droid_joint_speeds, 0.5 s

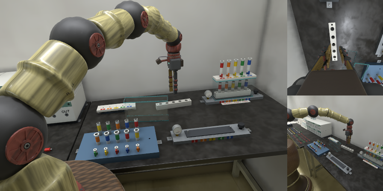R joints 47 63 10 40 0 68 57, 596 -606 915, 0 0 -100, -97 24 0, 30. Torso joints 254. Base. Camera -278 -142 1352, 86 -28 -43, -35 -93 -9

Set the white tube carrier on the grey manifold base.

[-0.02, 0.13, 0.02, -0.06, -0.01, -0.09, -0.02, 0.66, 0.000, 0.000, 0.000, 0.000]
